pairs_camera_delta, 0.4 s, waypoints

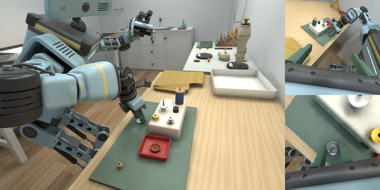R -10 95 684, 32 75 58, 57 34 -75, 34. L 0 -314 924, -3 80 -60, -97 -17 -17, 110. Camera 420, -6 -89 -45

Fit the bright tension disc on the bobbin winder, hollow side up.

R: position x=+3 y=-32 z=-17 rotation rx=+0.4 ry=+4.9 rz=+3.2 grip=-10
